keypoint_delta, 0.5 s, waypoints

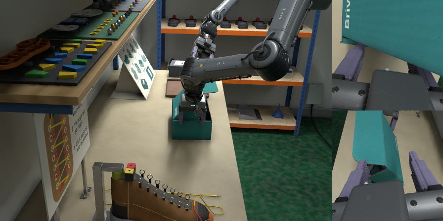R 160 477 1589, -22 44 -87, -89 -45 0, 70. L 111 645 1331, 0 94 35, 100 1 -3, 75. Base. Camera 739, 1 41 91, 100 -1 0

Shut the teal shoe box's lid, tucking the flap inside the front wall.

R485452369515559560501600565 L502506500504500501495501498 B500500500
